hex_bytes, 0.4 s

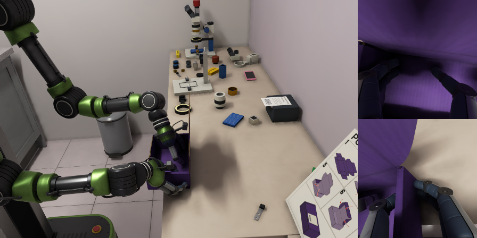R -45 698 691, 69 70 17, -3 26 -97, 4, tips 0 -18 144, 12 1 144, -12 5 145. L -45 701 850, 38 92 6, 2 5 -100, 65, tips 0 37 144, 12 -45 147, -12 -45 146. Base. Camera 1482, -4 53 84, 100 8 0

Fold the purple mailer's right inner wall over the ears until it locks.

7FB7D37FE7328A673DFFF8007D581F80083482580083782880080080080080080068C800800800800800800800800800800800800
